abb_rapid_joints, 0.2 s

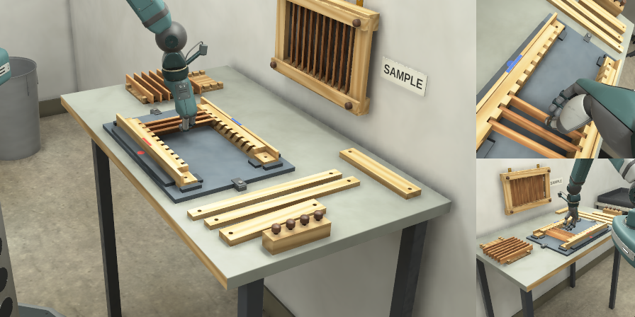R joints 71 48 98 28 77, 270 -491 49, 53 25 -81, -66 -47 -58, 12, tips 15 34 124, 21 60 125, 4 61 126. Torso joints 748. Base. Camera -1264 -961 763, 87 18 -46, 22 -98 1
MoveAbsJ [70.8,48.2,98.4,28.3,77.3], vmax, fine, tool0;
g_MoveTo 11.7;
Set_thumb [15.0,33.7,124.1];
Set_index [20.5,60.2,125.2];
Set_middle [4.1,60.7,125.8];
Set_torso [748.5];
Set_base [0.0,0.0,0.0];

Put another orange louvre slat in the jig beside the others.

MoveAbsJ [67.8,45.6,98.7,27.7,71.5], vmax, fine, tool0;
g_MoveTo 11.8;
Set_thumb [14.4,33.1,124.3];
Set_index [20.5,60.3,125.2];
Set_middle [4.1,61.0,126.0];
